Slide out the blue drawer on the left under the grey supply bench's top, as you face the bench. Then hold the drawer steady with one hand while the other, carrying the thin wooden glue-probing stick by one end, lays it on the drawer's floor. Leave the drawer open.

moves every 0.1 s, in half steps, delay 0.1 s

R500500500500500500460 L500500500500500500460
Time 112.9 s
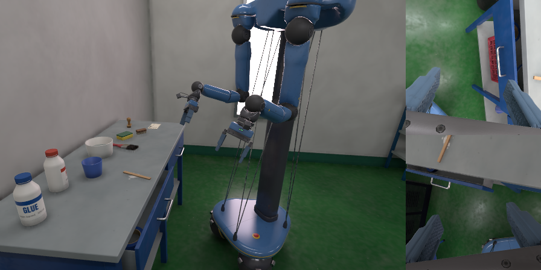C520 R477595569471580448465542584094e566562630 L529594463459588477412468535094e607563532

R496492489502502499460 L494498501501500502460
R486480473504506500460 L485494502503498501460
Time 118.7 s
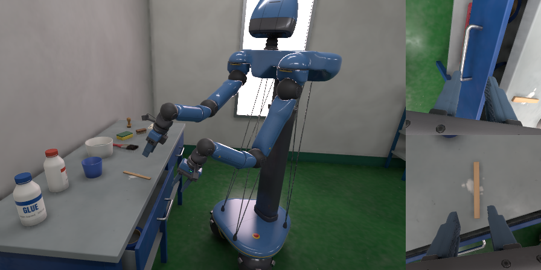C520 R440609493454588510522500598042e510567554 L477638470450587504414450507037e569616507

R500540500e500540500 L500540500e501540502
R500540500e500540500 L500538500e500540500
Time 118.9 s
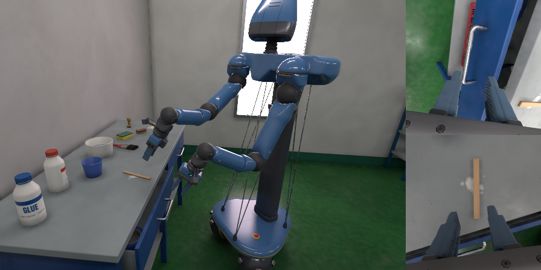C520 R440614493454588510522500598042e510574554 L477644470450587504414450507037e569623507

R500540500e500540500 L502540499e500542500
R501538502e500542500 L502540499e500542500
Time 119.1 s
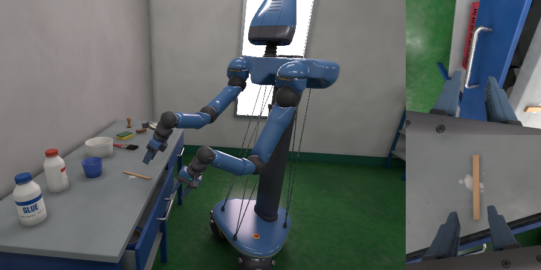C520 R440618493454588510522500598042e510576554 L477648470450587504414450507037e569625507

R501536502e500540500 L500536500e500540500
R500530500e499536498 L500530500e497538499
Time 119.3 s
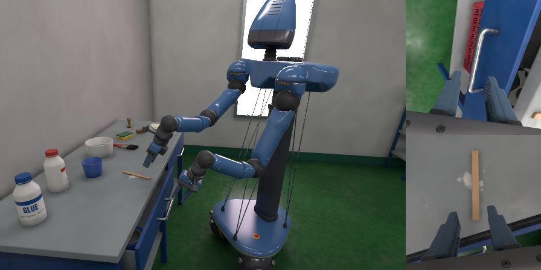C520 R440622493454588510522500598042e510581554 L477652470450587504414450507037e569630507

R500522500e499530498 L500522500e497532499
R500514500e500520500 L501514502e498522501
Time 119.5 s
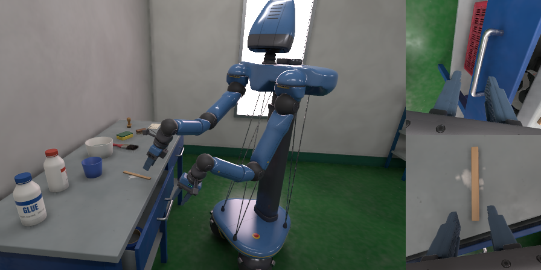C520 R440626493454588510522500598042e510587554 L477656470450587504414450507037e569636506

R500508500 L501508502
hold
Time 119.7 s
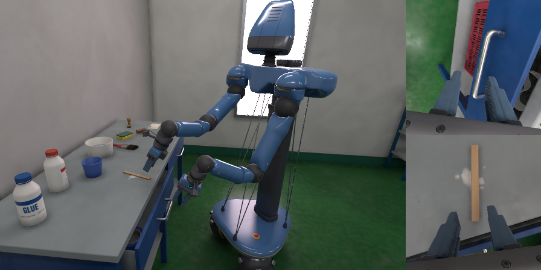C520 R440627493454588510522500598042e510588553 L477656470450587504414450507037e569637506

hold
hold
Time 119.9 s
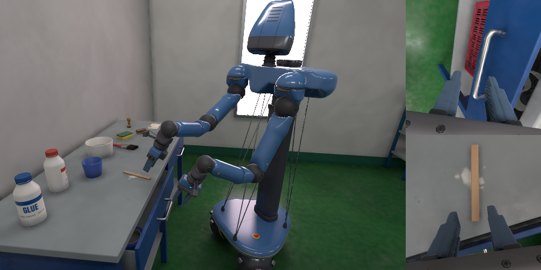C520 R440627493454588510522500598042e510588553 L477657470450587504414450507037e569637506

R500512500 L488510500
R498526501 L476520503
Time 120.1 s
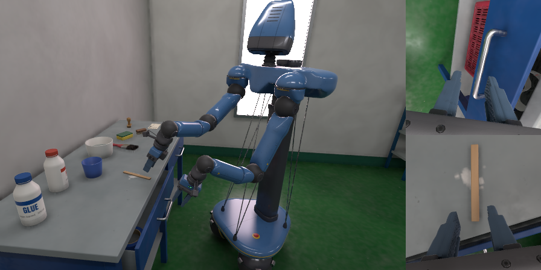C520 R440628493454588510522500598042e510588554 L476657470450587504414450507037e568637506

R494538501 L463534504
R490542503 L457544502
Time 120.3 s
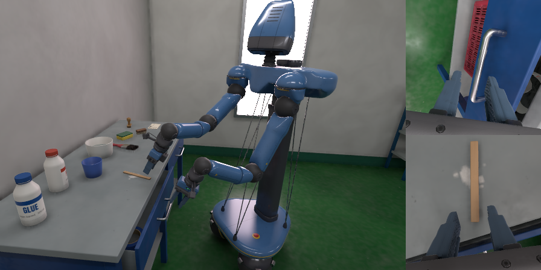C520 R440631493454588510522500598042e510588554 L474660470450587505414450507037e567636506

R489534504 L464540503
R490524503 L474534504
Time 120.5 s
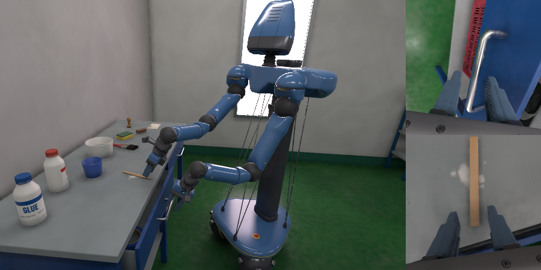C520 R439635494454588511522500598042e509588554 L469665470451587505413450507037e565635506

R492518502 L483526503
R494516501 L489520502
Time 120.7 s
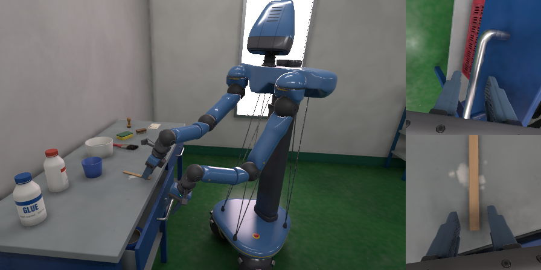C520 R437638494454588511522500598042e509588554 L466669471450587505413450507037e563634506

R496508500 L494510501
hold
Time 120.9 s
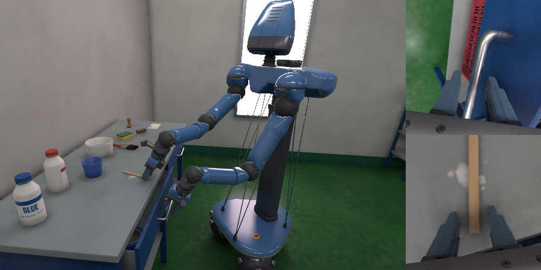C520 R437639494454588510522500598042e508587554 L465670471450587504414450507037e563634506

hold
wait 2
R501500502500500500460 L500500500500500500464
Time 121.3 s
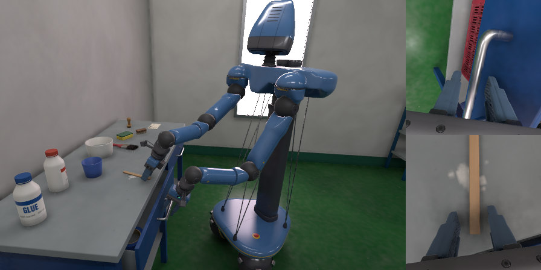C520 R437639494454588510522500598042e508587554 L465670471450587504414450507037e563634506

R500500500500500500460
R500500500500500500460
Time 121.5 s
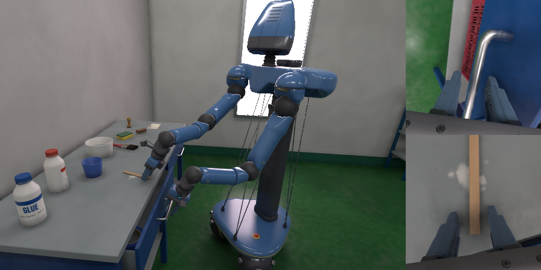C520 R437639494454588510522500598042e508587554 L465670471450587504414450507037e563634506

hold
R501500502500500500465
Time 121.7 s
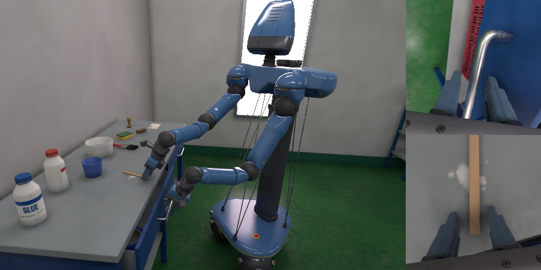C520 R437639494454588510522500598027e508587554 L465671471450587504414450507032e563634506

hold
hold
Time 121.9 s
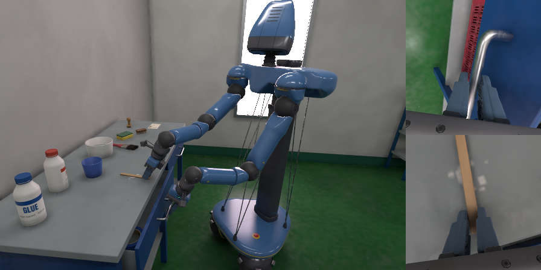C520 R437639494454588510522500598014e508587554 L465670471450587504414450507012e563634506

L503500501500498500500
L504500500
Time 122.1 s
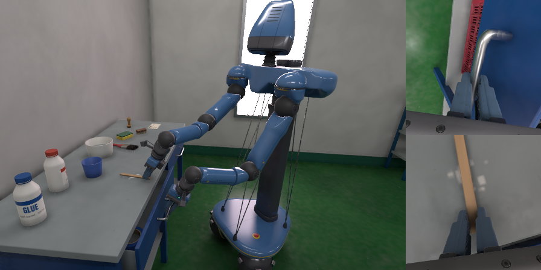C520 R437639494454588510522500598014e508587554 L465670471450587504414450507012e563634506

R500496500 L516500500
R500492500 L534500498
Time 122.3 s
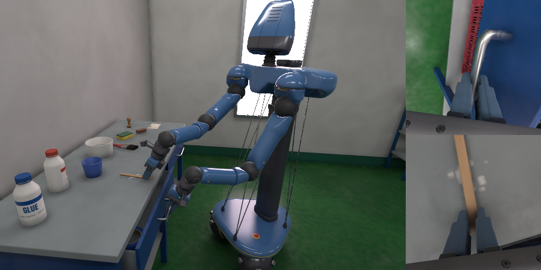C520 R437639494454588510522500598014e508587554 L466670471450587504414450507012e564635506

R500488500 L556500497
R500484500 L576500495
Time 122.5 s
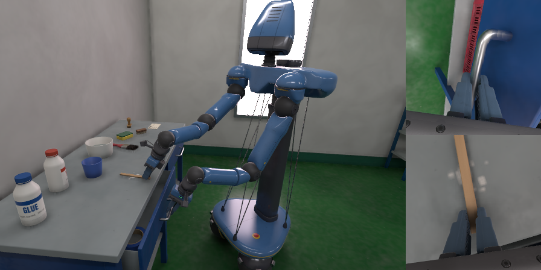C520 R437639494455588511522500598014e508587554 L469670470450587504414450507012e566636507

R501480502 L588500492
R503476501 L594500493
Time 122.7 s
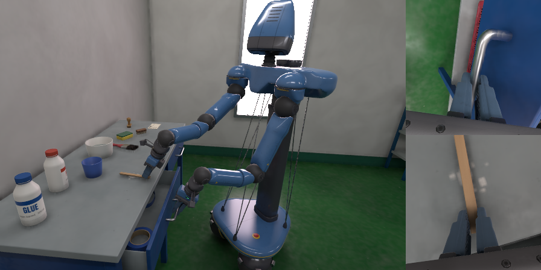C520 R437637494454588510522500598014e508587554 L479670469450586504414450507012e576641510

R503474501 L595500492
R500470500 L597500491
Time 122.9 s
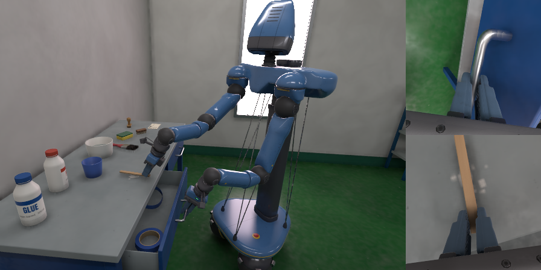C520 R437635494454588510522500598014e508587554 L487670469450586504414450507012e579642511

R501474502 L598502493
R501482502 L598502493
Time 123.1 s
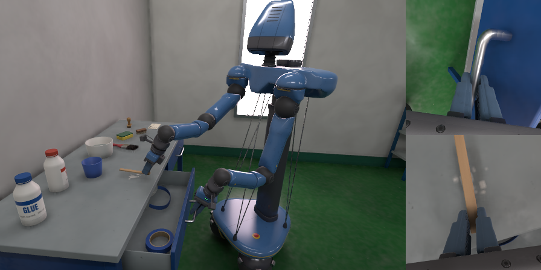C520 R437632494454588510522500598014e508586554 L498670468450586504414450507012e586644514

R500490500 L598502493
L595502492
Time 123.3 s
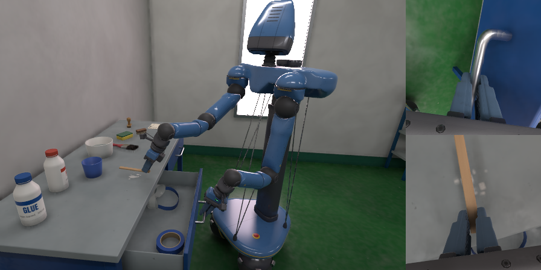C520 R437630494454588510522500598014e508586554 L509670467449586504414449507012e593646517

L589502494
L582502493
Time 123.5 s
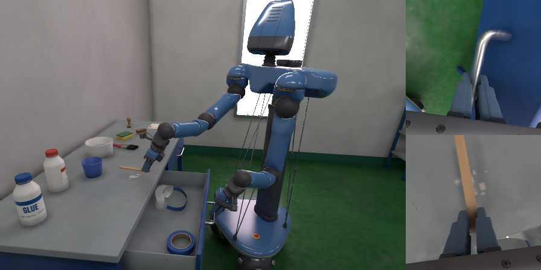C520 R437630494454588510522500598014e508585554 L519670466449586504414449507012e598647521

L564502495
L545502497
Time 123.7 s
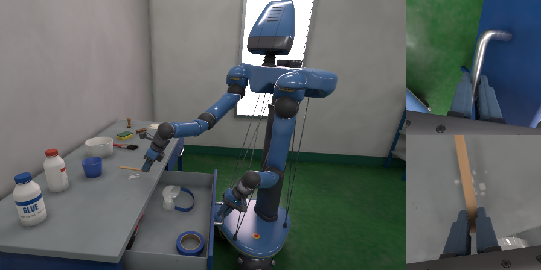C520 R437630494454588510522500598014e508585554 L530670466449586504414449507012e602647526

L522502498
hold
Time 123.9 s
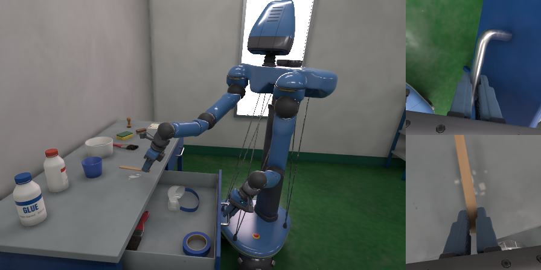C520 R437629494454588510522500598014e508585554 L534670465449586504414449507012e603647527

hold
R515500491500490500500
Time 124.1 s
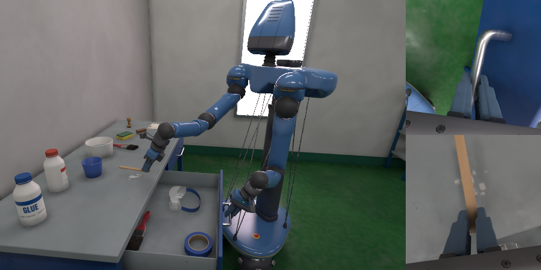C520 R437629494454588510522500598014e508585554 L534670465449586504414449507012e603647527

R532502479500480500500
R545504471500472500500
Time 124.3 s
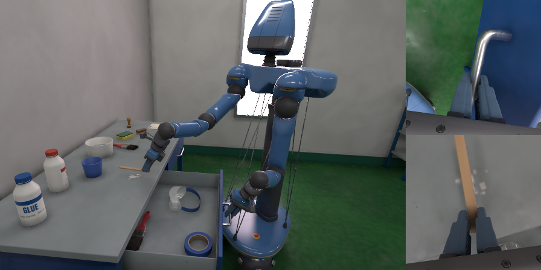C520 R439630492454588508517500599014e510589554 L534670465449586504414449507012e603647527

R555504463500466500500
R560506460500464500500
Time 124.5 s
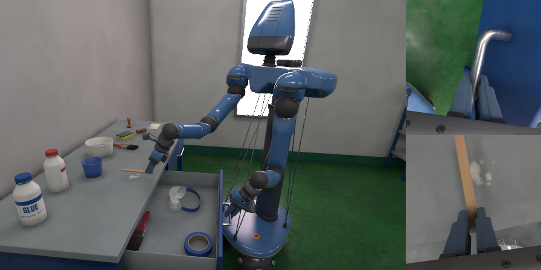C520 R444630489453588502505500600014e514595554 L534670465450586504414449507012e603647527

R560506460500462500500
R561506462500462500500
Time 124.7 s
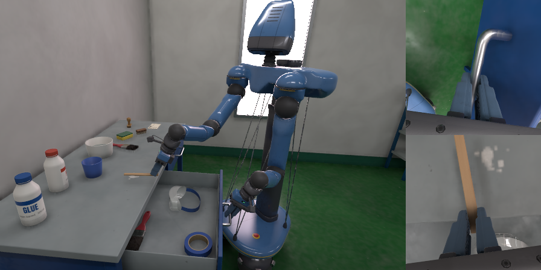C520 R450631485453588498495500600014e516597554 L534670465450586504414449507012e603647527

R561506462500464500500
R560506460500464500500
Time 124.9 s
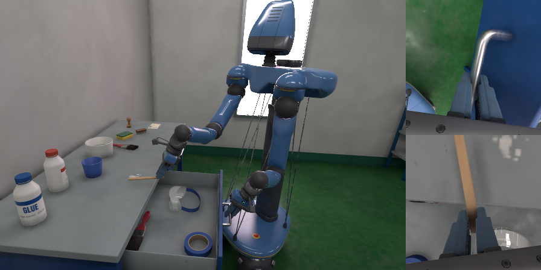C520 R456631481454588491480500598014e519601555 L534670465450586504414449507012e603647527

R560504460500462500500
R561508462499462498500
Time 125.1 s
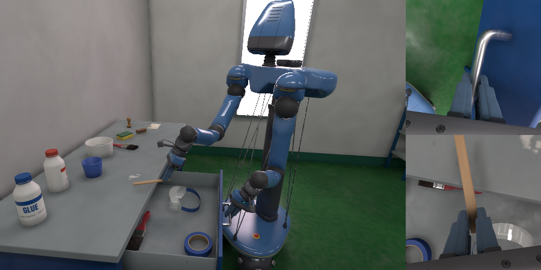C520 R465632476456588483463499593014e524604555 L534670465450586504414449507012e603647527

R559510463500464500500
R559516463500464500500
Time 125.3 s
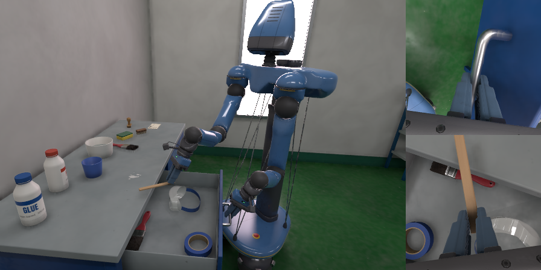C520 R470633472459588478453500588014e525605555 L534670465450586504414449507012e603647527

R559522463499462498500
R556530465499462498500
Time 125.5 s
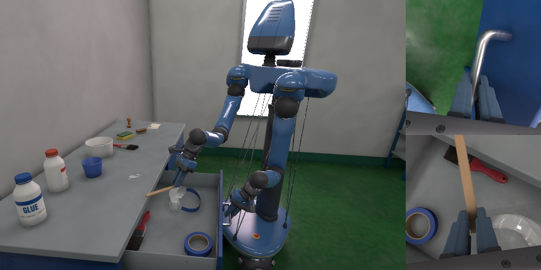C520 R478635467463588471438500579014e529607555 L534670465450586504414449507012e603647527

R552540469500464500500
R548560471500468500500
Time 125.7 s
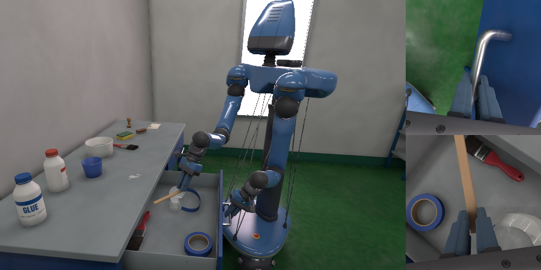C520 R484639463468589466427500569014e530609556 L534670465450586504414449507012e603647527

R543580475500474500500
R530594484
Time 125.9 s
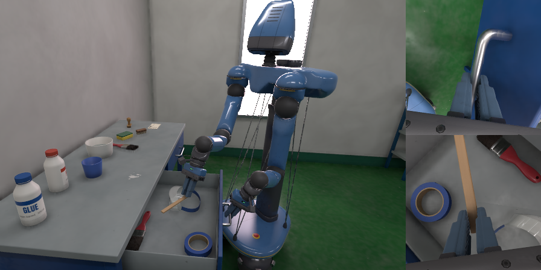C520 R490646460472589463420499560014e532611556 L534670465450586504414449507012e603647527

R517600490497496499500
R507598496
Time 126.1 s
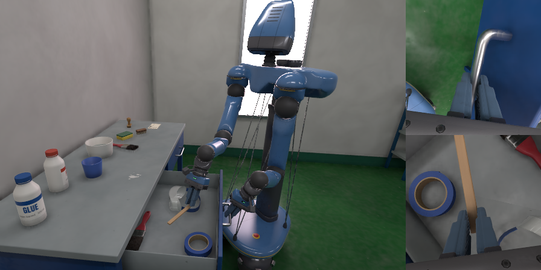C520 R493657459473589462418500557014e533612557 L534670465450586504414450507012e603647527

R501588502
R499564503
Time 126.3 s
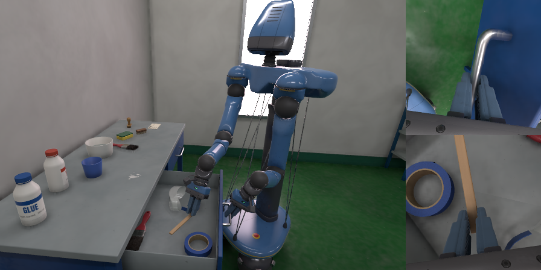C520 R493668458474588461417500557014e533612557 L534670465450586504414450507012e603647527

R500540500
R500528500
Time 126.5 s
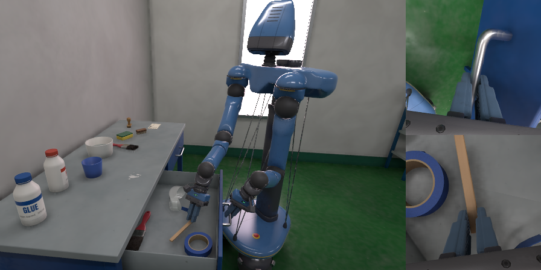C520 R493673458474588461418500557014e533612557 L534670465450586504414450507012e603647527

R501524502
R500512500
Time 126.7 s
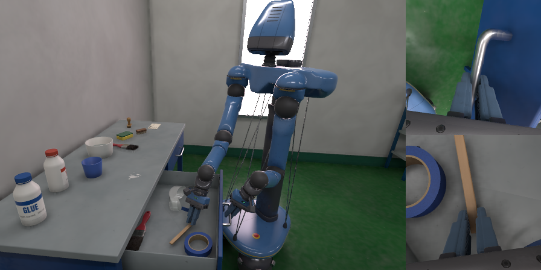C520 R493677458474588461418500557014e533611556 L534670465450586504414450507012e603647527

R500502500
hold
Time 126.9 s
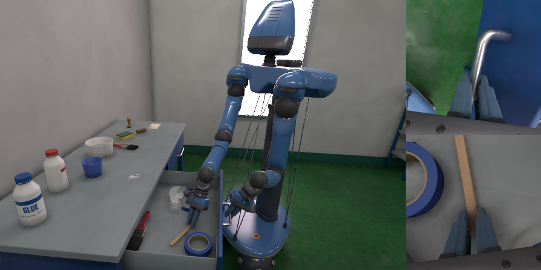C520 R493678458474588461418500557014e533610556 L534670465450586504414450507012e603647527

hold
R500502500500500500514
